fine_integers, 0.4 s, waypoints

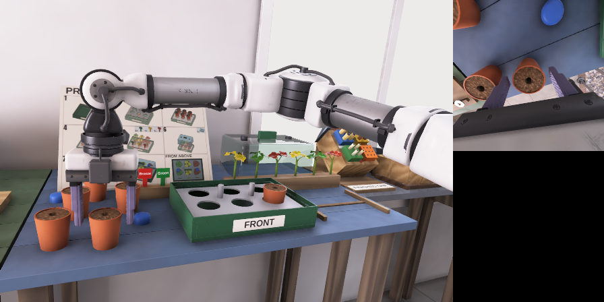R 522 491 54, -1 -1 -100, 6 -100 1, 75. Base. Camera -7 375 301, 96 -17 -21, -16 -98 8
52187,49071,5404,31302,878,-116,7472,0,0,0

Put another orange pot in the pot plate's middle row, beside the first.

52177,49047,5277,31327,872,-111,4380,-2,1,0
